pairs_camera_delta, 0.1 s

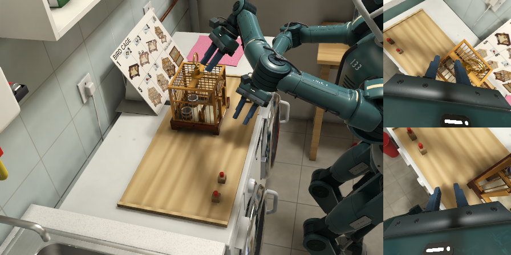R 171 -32 1376, -43 87 25, -75 -50 43, 32. L 51 -210 1328, -55 75 36, -34 -59 73, 36. Base. Camera 1852, -9 -75 -65

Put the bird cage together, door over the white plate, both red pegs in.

R: position x=-20 y=+37 z=-39 rotation rx=-4.8 ry=+0.6 rz=+1.5 | L: position x=-28 y=+2 z=-21 rotation rx=+0.2 ry=-1.0 rz=-3.4 | base forward=+0 left=+0 turn_left=+0.0
